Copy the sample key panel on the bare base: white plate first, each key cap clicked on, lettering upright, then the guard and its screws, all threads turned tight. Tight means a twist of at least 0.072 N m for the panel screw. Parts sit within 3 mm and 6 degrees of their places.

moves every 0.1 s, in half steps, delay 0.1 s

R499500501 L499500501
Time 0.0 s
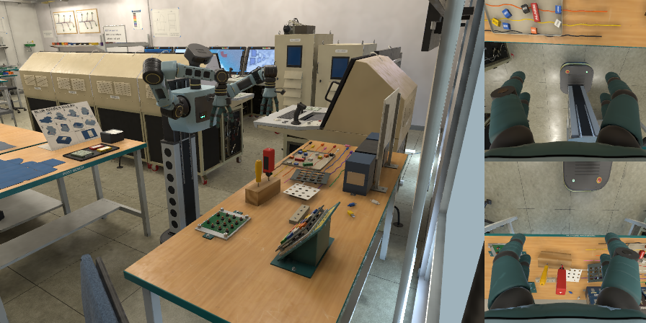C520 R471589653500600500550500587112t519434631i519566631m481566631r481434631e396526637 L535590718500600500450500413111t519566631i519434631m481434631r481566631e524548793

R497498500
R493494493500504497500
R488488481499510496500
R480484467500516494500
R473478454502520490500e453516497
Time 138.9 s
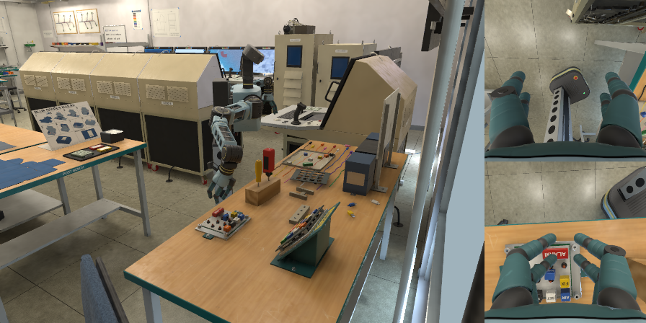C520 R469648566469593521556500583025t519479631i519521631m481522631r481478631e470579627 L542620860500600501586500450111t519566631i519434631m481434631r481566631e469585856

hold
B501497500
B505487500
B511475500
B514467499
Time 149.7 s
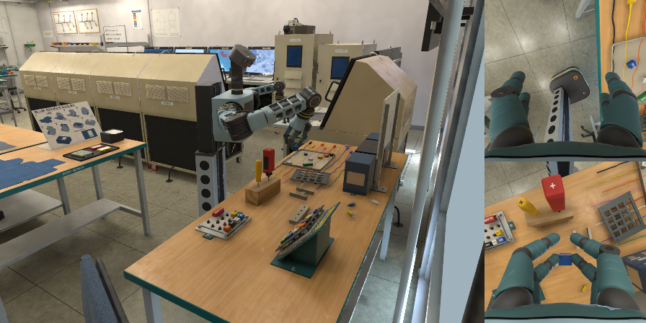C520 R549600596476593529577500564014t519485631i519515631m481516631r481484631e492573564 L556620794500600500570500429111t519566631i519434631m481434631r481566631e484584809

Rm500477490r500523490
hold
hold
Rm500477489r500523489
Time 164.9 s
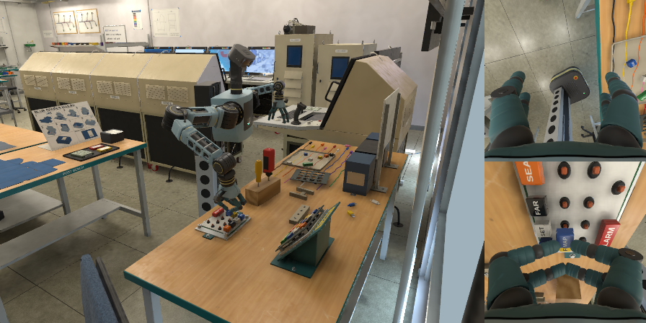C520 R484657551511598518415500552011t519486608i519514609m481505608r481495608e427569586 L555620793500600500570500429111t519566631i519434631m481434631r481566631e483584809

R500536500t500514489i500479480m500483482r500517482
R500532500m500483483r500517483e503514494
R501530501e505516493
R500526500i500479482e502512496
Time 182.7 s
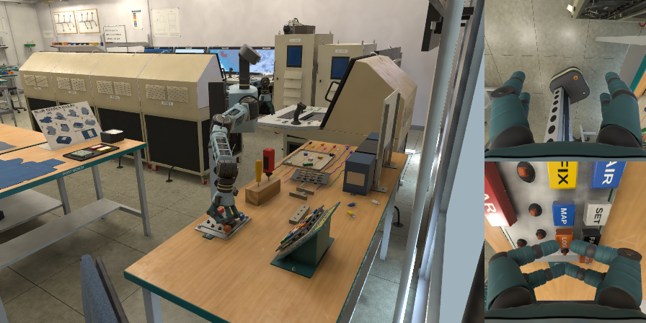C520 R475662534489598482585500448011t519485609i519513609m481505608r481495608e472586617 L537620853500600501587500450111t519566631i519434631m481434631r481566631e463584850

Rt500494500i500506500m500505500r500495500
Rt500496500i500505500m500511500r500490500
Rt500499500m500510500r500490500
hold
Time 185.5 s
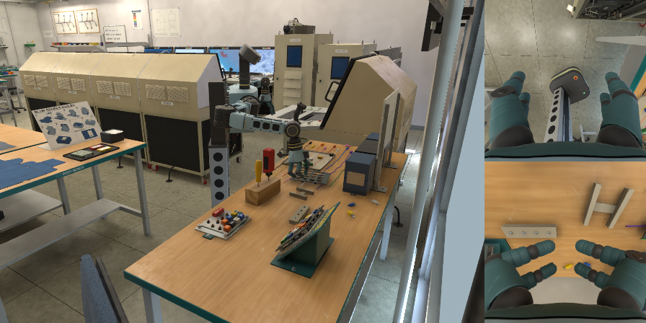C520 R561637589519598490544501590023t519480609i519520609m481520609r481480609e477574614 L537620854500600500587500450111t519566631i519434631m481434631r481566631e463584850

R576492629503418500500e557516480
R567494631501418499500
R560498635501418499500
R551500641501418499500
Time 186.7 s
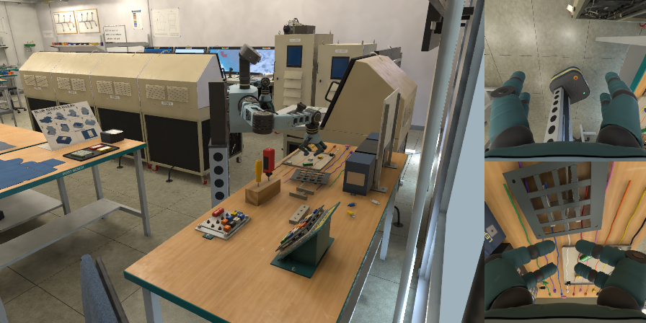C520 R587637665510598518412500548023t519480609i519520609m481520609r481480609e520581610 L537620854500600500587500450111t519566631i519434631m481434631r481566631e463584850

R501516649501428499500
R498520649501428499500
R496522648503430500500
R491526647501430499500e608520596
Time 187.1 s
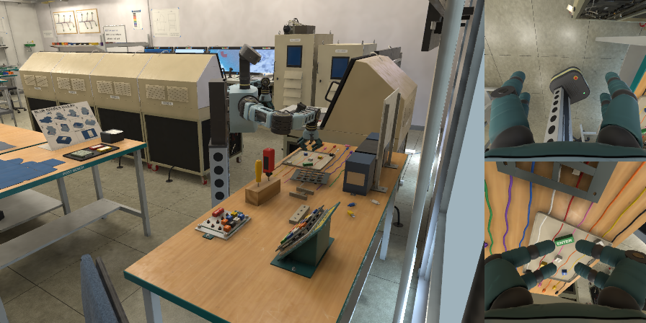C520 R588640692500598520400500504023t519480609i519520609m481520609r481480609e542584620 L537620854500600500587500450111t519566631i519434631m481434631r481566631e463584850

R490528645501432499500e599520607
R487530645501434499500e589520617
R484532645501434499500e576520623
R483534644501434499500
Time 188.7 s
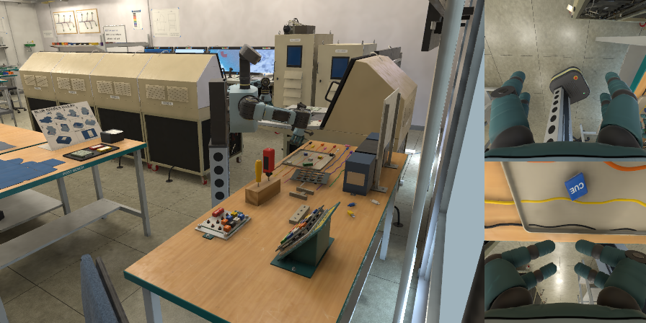C520 R581656762482598510451500413023t519480609i519520609m481520609r481480609e571594682 L537620854500600500587500450111t519566631i519434631m481434631r481566631e463584850

B500500499
B503498490
B508495473
B514491456
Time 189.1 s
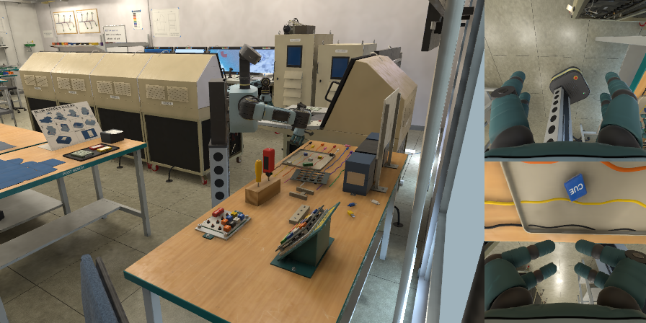C520 R581656761482598510450500413023t519480609i519520609m481520609r481480609e571594681 L539620853500600500586500449111t519566631i519434631m481434631r481566631e465584850

B517488445
B518487441
B517488444
B514491453
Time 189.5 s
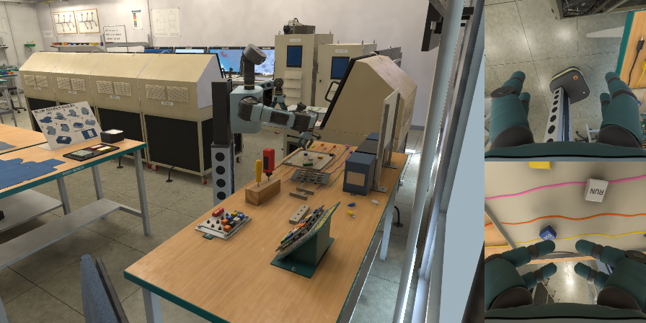C520 R591657741483598513438500422023t519480609i519520609m481520609r481480609e569594664 L563620839500600500577500436111t519566631i519434631m481434631r481566631e489584847

B509494469
hold
hold
hold
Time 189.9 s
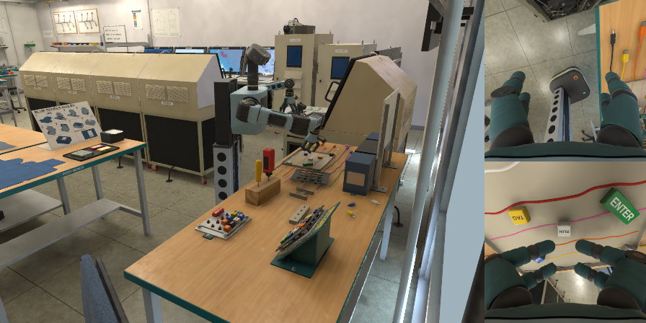C520 R595656728485598515430500428023t519480609i519520609m481520609r481480609e565594654 L577620828500600501571501429111t519566631i519434631m481434631r481566631e504584843

hold
hold
hold
hold
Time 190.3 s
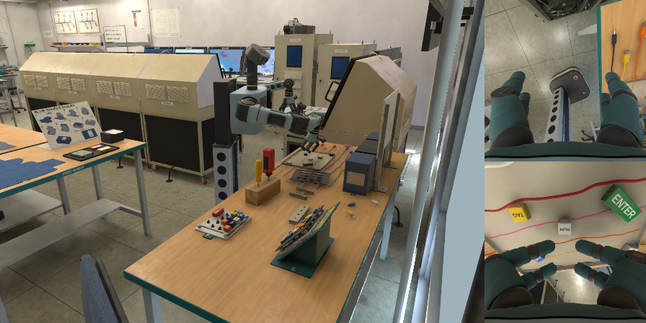C520 R595656728485598515430500428023t519480609i519520609m481520609r481480609e565594654 L576620828500600500571500429111t519566631i519434631m481434631r481566631e504584843

hold
R496512501
R494528503
R493538504
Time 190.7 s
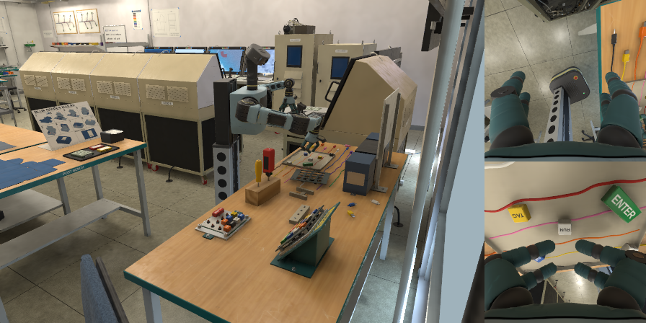C520 R595657729485598515430500428023t519480609i519520609m481520609r481480609e565594654 L576620828500600500571500429111t519566631i519434631m481434631r481566631e504584843

R493538504
R494532503
R496526501t500505500i500495500m500495500r500504500
R499516499
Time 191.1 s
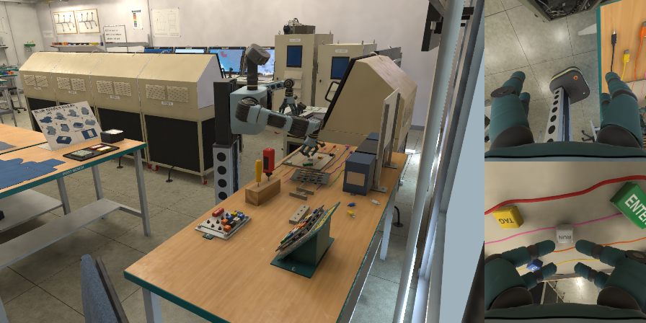C520 R594664729485598514431500428023t519480609i519520609m481520609r481480609e565597656 L576620828500600500571500429111t519566631i519434631m481434631r481566631e504584843

Rt500505500i500495500r500504500
Rt500505500i500495500m500496500r500504500
Rt500499500i500501500m500496500r500504500
Rt500499500i500501500m500496501r500504501
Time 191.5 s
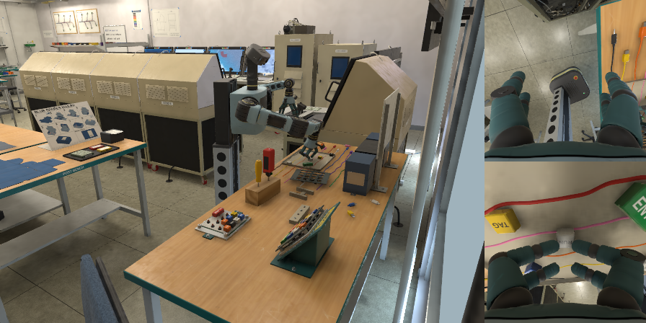C520 R594666729485598515431500428014t519486609i519515609m481515609r481485608e565598656 L576620828500600500571500429111t519566631i519434631m481434631r481566631e504584843

Rm500496501r500504501
Rm500495500r500505500
Rm500495500r500505500
Rm500495500r500505500
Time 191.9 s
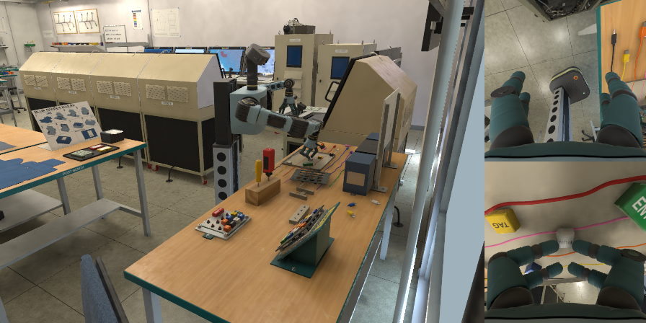C520 R594666729485598515430500428015t519485609i519516609m481510609r481490609e565598656 L576620828500600500571500429111t519566631i519434631m481434631r481566631e504584843

Rm500495500r500505500
Rt500502499i500496498m500497498r500502498
R496498498m500498497r500502497
R497482497t500504499i500495498m500497497r500503497
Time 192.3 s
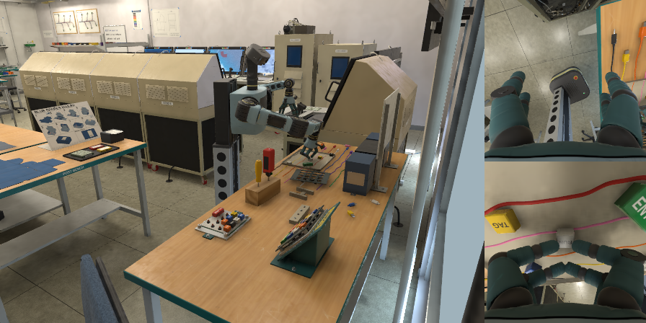C520 R594666729485598515430500428013t519486609i519515609m481506609r481493609e565598656 L576620828500600500571500429111t519566631i519434631m481434631r481566631e504584843

R498464491499502499500t500503499i500496498m500497497
R495454472499508499500t500503498i500495497m500496497r500504497
R489454444500516500500t500503498
R485456407501528501500t500504497i500493496m500495496r500505496
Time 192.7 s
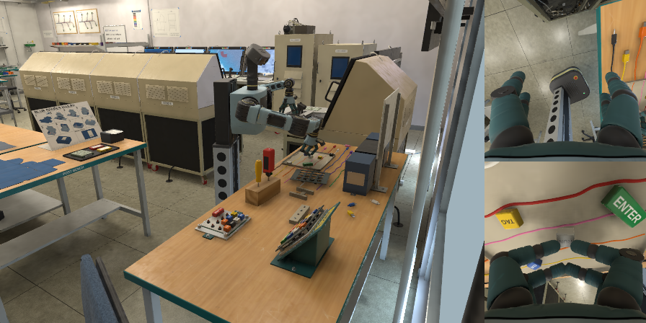C520 R594660727486598514428500430011t519487609i519514609m481506608r481494608e565596653 L576620829500600500571500429111t519566631i519434631m481434631r481566631e504584843

R481454376501538501500r500506496
R477456360500542500500t500505497i500492495m500494496
R475456355499544501500r500506496
R473458353500546503500i500491494m500493495r500507495
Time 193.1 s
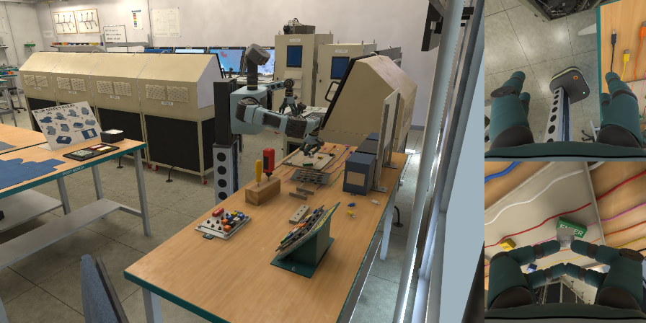C520 R591652705491598518414502449011t519487608i519514609m481506608r481494608e558592632 L576620828500600500571500429111t519566631i519434631m481434631r481566631e504584843

R473460353500546503500t500506497i500490494
R470462353500546503500t500506496i500490493m500492494r500508494
R468466353500546503500t500507496i500489493
R465468353500548503500t500508495i500488492m500491493r500509493
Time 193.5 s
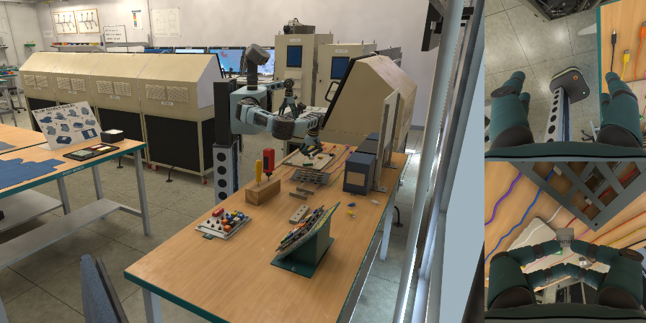C520 R586645679496598521403501475011t519487609i519514609m481505608r481495608e541587612 L576620828500600500571500429111t519566631i519434631m481434631r481566631e504584843

R462470353499548501500
R456472353499550501500
R452476354499550501500
R446478356500552503500
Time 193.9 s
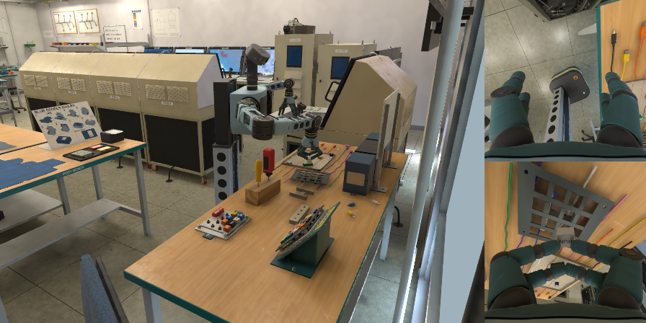C520 R580639652503598521400502506011t519487609i519514609m481505608r481495608e517583600 L576620828500600500571500429111t519566631i519434631m481434631r481566631e504584843

R443482359500552503500
R439484360500554503500
R432488361499554501500
R426492364499554501500
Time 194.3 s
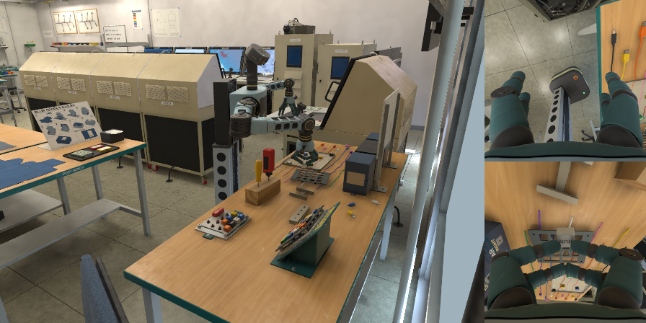C520 R570636627509598520408500538011t519487609i519514609m481505608r481495608e494580597 L576620828500600500571500429111t519566631i519434631m481434631r481566631e504584844

R420496367499554501500e397488527
R416498371499556501500e407492532
R411502375499556501500e414494536
R406506377499556501500e424492538
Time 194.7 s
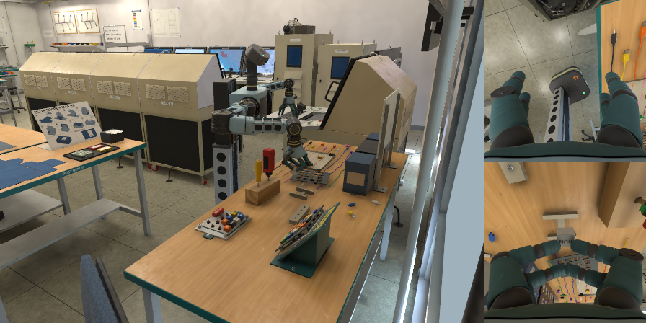C520 R554635600516598515429500570011t519487609i519514609m481505608r481495608e470577604 L576620828500600500571500429111t519566631i519434631m481434631r481566631e504584844

R401510382499556501500e432494538
R398512384499558501500
R394514388499558501500
R392518392499556501500
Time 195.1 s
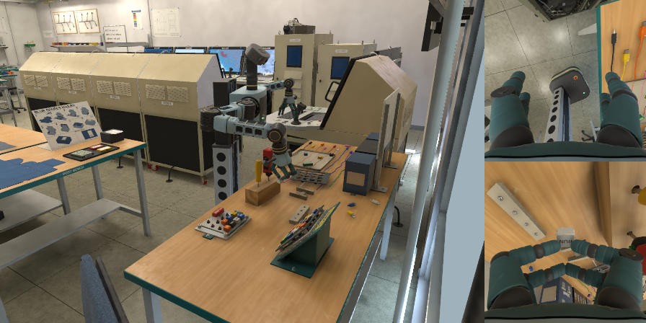C520 R539637581519598510454500589011t519487609i519514609m481505608r481495608e461576609 L576620828500600500571500429111t519566631i519434631m481434631r481566631e504584843

R389522395499556501500e466500526
R387526398499556501500e474504522 Le503500500
R385530402499556501500e481502518
R383534403499556501500e490506510 Le503504500
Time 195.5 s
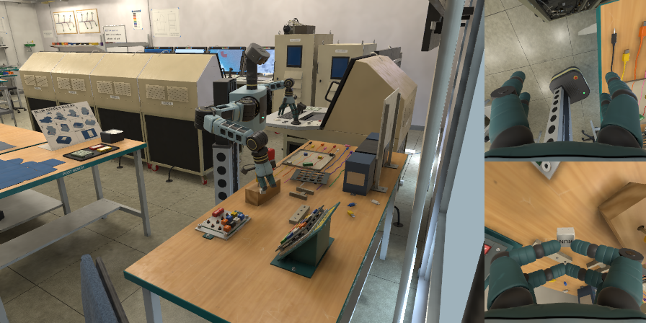C520 R519641562522598503487499599011t519487609i519514609m481505608r481495608e455575614 L576620828500600500571500429111t519566631i519434631m481434631r481566631e504583843

R383532406499554501500e496506504
R382534408499554501500e503508497
R382538410499554501500e513514485
R383538412497554503500t500507495i500487490e521518478
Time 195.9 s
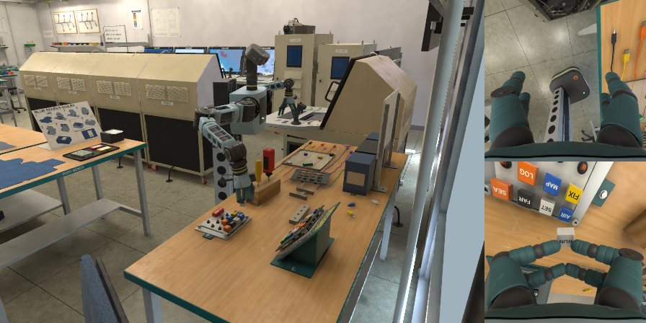C520 R498648545522598497520499598011t519487609i519514609m481505608r481495608e454577614 L576620828500600500571500429111t519566631i519434631m481434631r481566631e504584844

R391538418497550503500e532522476
R411530433497542503500e534522474
R435522451497532503500
R463512472
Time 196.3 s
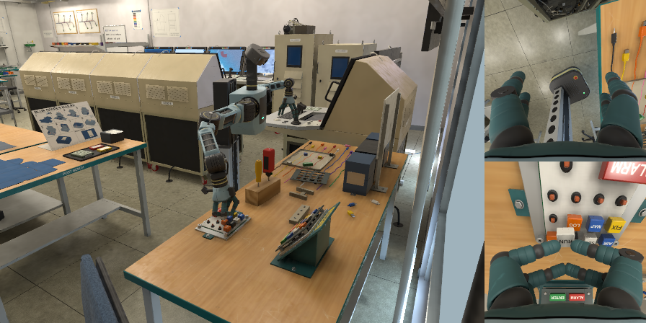C520 R480654531520598491548498588011t519487609i519514609m481505608r481495608e459581610 L576620828500600500571500429111t519566631i519434631m481434631r481566631e504584843

R483504488
hold
Rt500504498i500490493m500494496r500506496
Rt500502499i500493495m500497498r500503498
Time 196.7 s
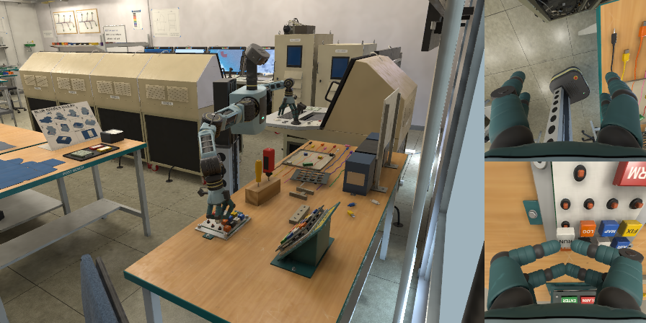C520 R477655529519598489552500585011t519487609i519514609m481505608r481495608e461582609 L576620828500600500571500429111t519566631i519434631m481434631r481566631e504584843

hold
Rt500503498
hold
R499498501
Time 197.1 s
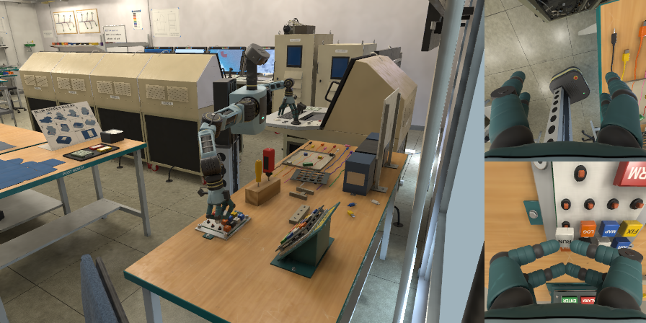C520 R477655529518598489552500585011t519486610i519513608m481506608r481494608e461582609 L576620828500600500571500429111t519566631i519434631m481434631r481566631e504584843

hold
hold
hold
R506510500500502500500t500505497m500495497r500505497
R508522500t500507495i500491493m500492494r500508494
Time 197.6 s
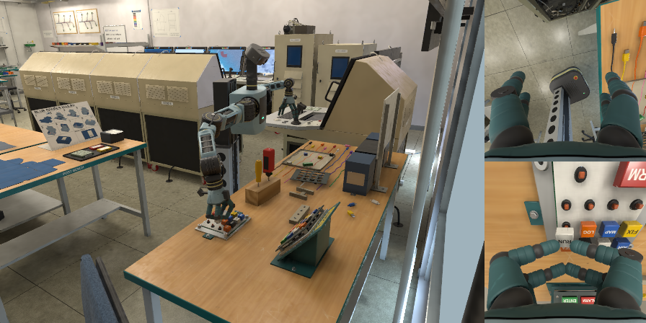C520 R476655529518598489552500585011t519486610i519513608m481506608r481494608e461582609 L576620828500600500571500429111t519566631i519434631m481434631r481566631e504584843

R508528500i500490493
R506528500t500508495m500491494r500509494
R503526500
R501524501
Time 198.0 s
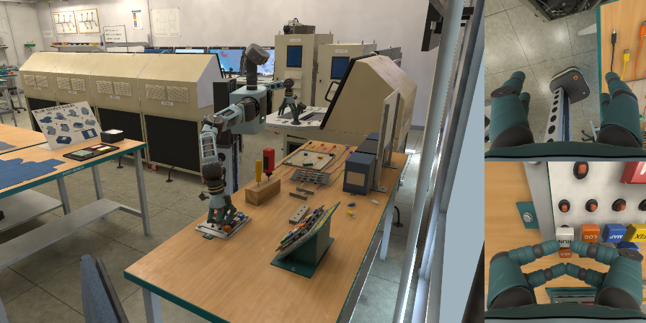C520 R478660529518598489553500585011t519486609i519513608m481505608r481495608e463583608 L576620828500600500571500429111t519566631i519434631m481434631r481566631e504584843

R501524501t500508494i500488491m500490492r500509492
R501524501t500509493i500486489m500489490r500511490
R500526500t500511493i500484488m500487488r500513488
R500520500t500513492i500484488m500485486r500515487
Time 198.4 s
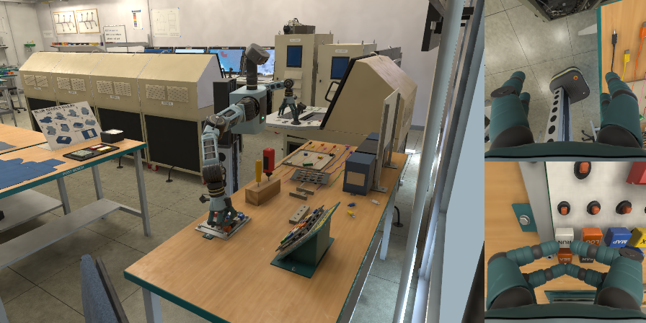C520 R478662529518598489553500585011t519485607i519513607m481505608r481495608e465585607 L576620829500600500571500429111t519566631i519434631m481434631r481566631e504584843

R500506500t500514492i500482487m500484485r500516485
R500492500t500515490i500481484m500483483r500517483
R500490500
Ri500480483
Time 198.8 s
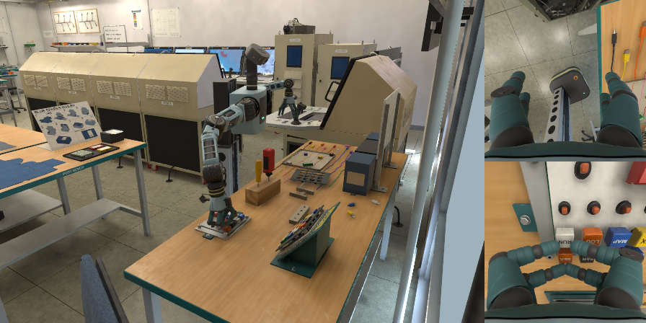C520 R478662529517598489553500585011t519486608i519514608m481505608r481495607e464584607 L576620828500600500571500429111t519566631i519434631m481434631r481566631e504584843

Ri500479482
R501492501
hold
Rt500511491i500483486m500486487r500513487
Rt500504497i500494496m500495496r500505496
R501492501t500499500i500501500m500501500r500499500
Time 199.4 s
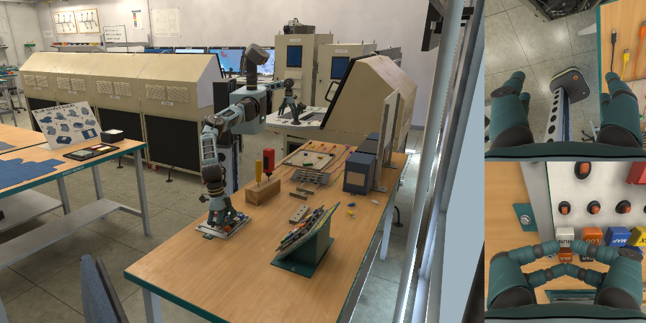C520 R478662529518598489553500585011t519486609i519514609m481505608r481495608e463584607 L576620828500600501571500429111t519566631i519434631m481434631r481566631e504584843

Rt500496500i500504500m500503500r500497500
Rt500494500i500506500m500505500r500495500
Rt500496500i500505500m500511500r500489500
Ri500502500r500490501
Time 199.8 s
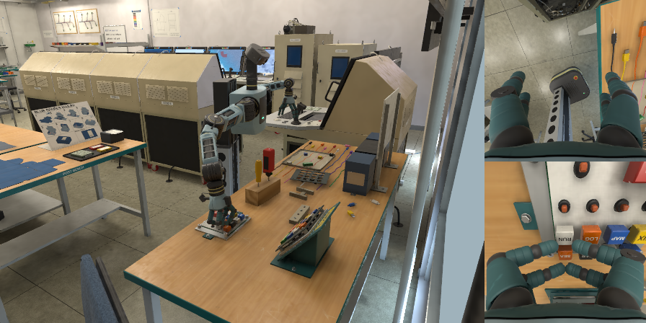C520 R478661529518598489553500585018t519483609i519517609m481508608r481492608e463584607 L576620828500600500571500429111t519566631i519434631m481434631r481566631e504584843

hold
hold
Rm500502501
R501496501t500499500i500501500m500503501r500498500
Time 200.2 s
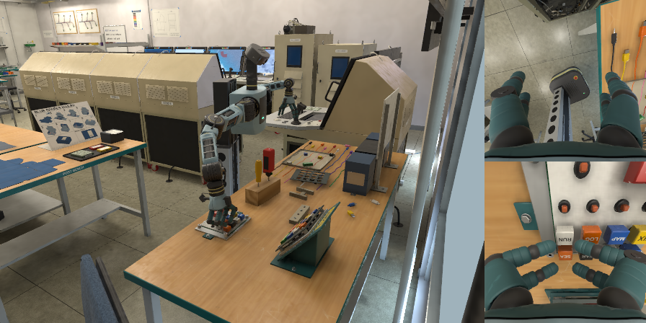C520 R478661529518598489553500585021t519481609i519519609m481518608r481482609e463584607 L576620828500600500571500429111t519566631i519434631m481434631r481566631e504584843

R501484501r500498500
R507470505t500499500
R532466520500494500500e474484519
R564468539500486500500e467480523
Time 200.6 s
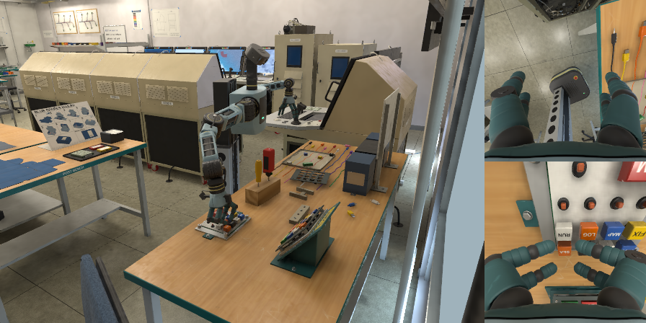C520 R478658529518598489553500585023t519480609i519520609m481520609r481480609e462582608 L576620828500600501571500429111t519566631i519434631m481434631r481566631e504584843

R595474559500480500500e465478524
R616480572501476501500e477478519
R627484581503474500500
R630488584501474499500
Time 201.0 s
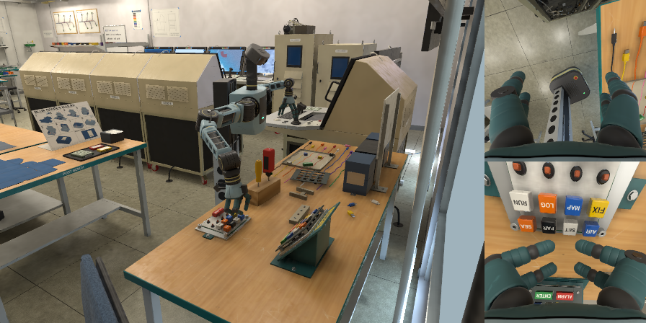C520 R496654540518598491542501591024t519480609i519520609m481520609r481480609e457578612 L576620828500600501571500429111t519566631i519434631m481434631r481566631e504584843

R628490586501474499500
R627492587501474499500e513494491
R625494591503472500500e519502485
R624496593503472500500
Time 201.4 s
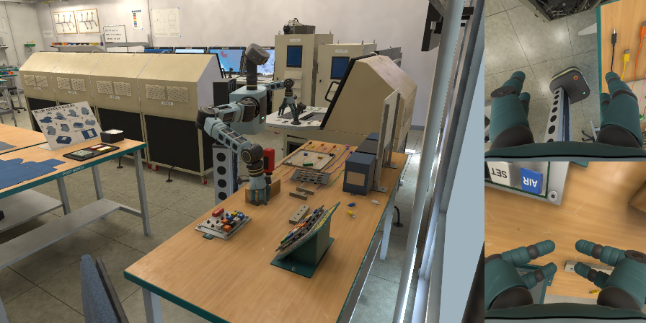C520 R518652555519598494527501596024t519480609i519520609m481520609r481480609e457575612 L576620828500600501571500429111t519566631i519434631m481434631r481566631e504584843

R624496595501472499500
R619500597501474499500
R615502601503474500500
R612502603503474500500
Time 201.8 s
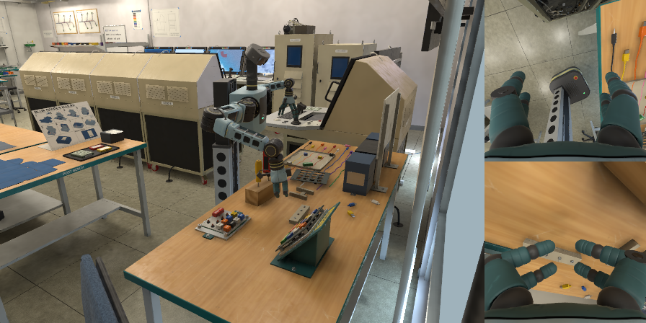C520 R540651572519598497510501599024t519480609i519520609m481520609r481480609e463576607 L576620828500600500571500429111t519566631i519434631m481434631r481566631e504584843

R609502609501472499500
R606502609501472499500
R602502613501474499500
R599502616501474499500
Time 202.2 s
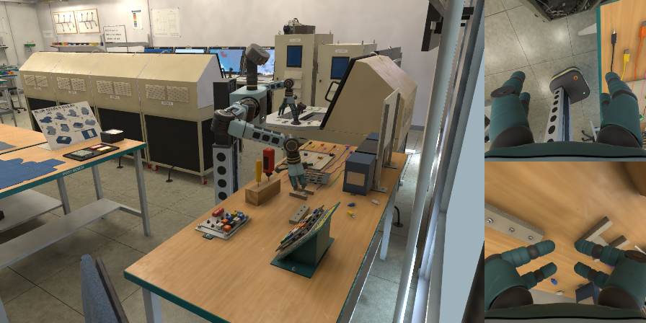C520 R562652594519598502491500600024t519480609i519520609m481520609r481480609e479578600 L576620828500600500571500429111t519566631i519434631m481434631r481566631e504584843

R594502620501474499500
R590502621501474499500
R586500625501476499500e602520490
R581498626501476499500e610514499
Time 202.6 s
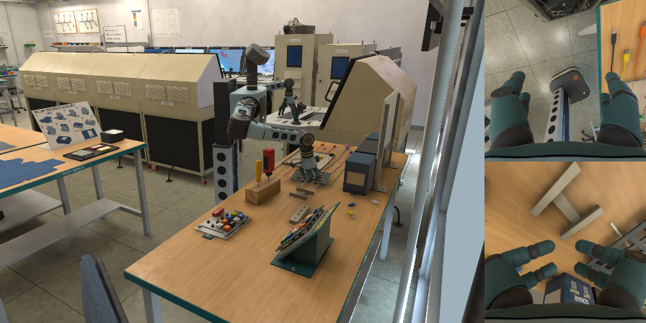C520 R577653614518598505477500597024t519480609i519520609m481520609r481480609e492581598 L576620828500600500571500429111t519566631i519434631m481434631r481566631e504584843

R577498628500476497500
R573498632500476500500
R567498634501476499500
R564496637501476499500
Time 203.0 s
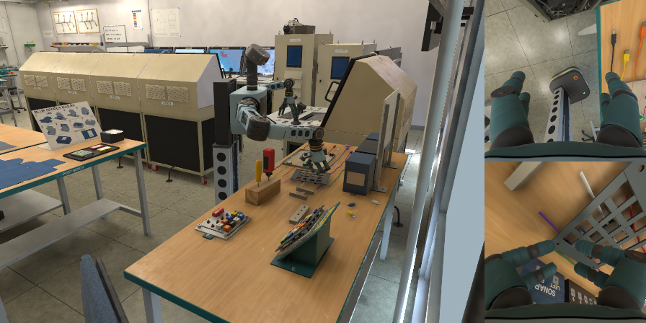C520 R592652637517598507463500593024t519480609i519520609m481520609r481480609e512584598 L576620828500600501571500429111t519566631i519434631m481434631r481566631e504584843

R558498640501478499500
R554498641501478499500e610512557
R550500642500478497500e604510565
R547500642500478497500e599508575
